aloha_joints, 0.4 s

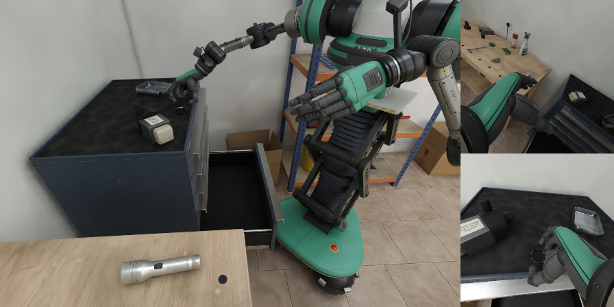R joints -6 71 2 112 33 -63 99, 497 -454 1003, 41 23 -88, 48 -88 0, 35, tips 15 13 111, 15 81 112, 6 44 74, -10 40 66, -21 39 60. L joints 25 26 -16 131 39 -73 74, 471 44 1175, 18 -83 -53, -98 -20 -2, 96, tips 15 12 123, 21 -106 124, 4 -106 125, -13 -107 122, -28 -104 102. Torso joints 347. Camera 898 284 1373, -52 -61 -60, -75 66 -2
[0.431, 0.448, -0.273, 2.284, 0.686, -1.271, 1.293, 1.00, 0.015, 0.012, 0.123, 0.021, -0.106, 0.124, 0.004, -0.106, 0.125, -0.013, -0.107, 0.122, -0.028, -0.104, 0.102, -0.101, 1.238, 0.031, 1.949, 0.577, -1.102, 1.736, 0.36, 0.015, 0.013, 0.111, 0.015, 0.081, 0.112, 0.006, 0.044, 0.074, -0.010, 0.040, 0.066, -0.021, 0.039, 0.060, 0.347]

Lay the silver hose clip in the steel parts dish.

[0.431, 0.448, -0.273, 2.284, 0.687, -1.271, 1.294, 1.00, 0.015, 0.012, 0.123, 0.021, -0.106, 0.124, 0.004, -0.106, 0.125, -0.013, -0.107, 0.122, -0.028, -0.104, 0.102, 0.072, 1.111, -0.135, 1.916, 0.388, -1.297, 1.907, 0.36, 0.015, 0.012, 0.111, 0.015, 0.081, 0.111, 0.006, 0.044, 0.074, -0.010, 0.040, 0.066, -0.021, 0.039, 0.060, 0.347]
